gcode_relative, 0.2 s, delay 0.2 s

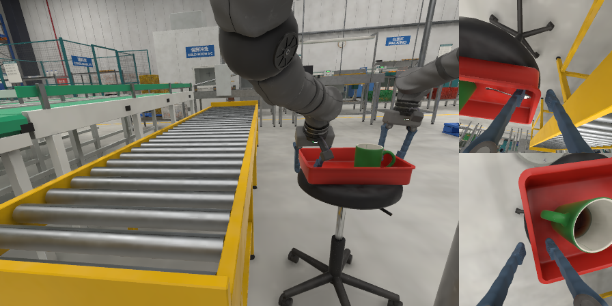R 554 -460 28, 5 13 -99, 35 93 14, 46. L 571 -149 29, 46 -18 -87, 36 93 0, 46. Camera -43 245 304, 93 -20 -30, -23 -97 -5

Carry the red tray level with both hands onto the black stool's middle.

T1 G91 G1 X0.4 Y-1.8 Z12.9
T2 G91 G1 X-6.1 Y1.5 Z11.1
